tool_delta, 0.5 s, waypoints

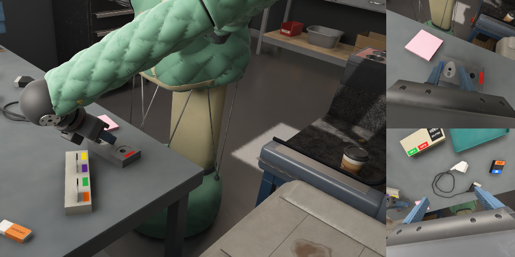R -473 264 893, 0 100 0, -68 0 73, 110. L -171 465 726, 36 70 62, 85 2 -52, 39. Camera 503, 5 50 86, 100 -9 0

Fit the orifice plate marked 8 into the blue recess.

R500500500500500500500 L504501495500501500503
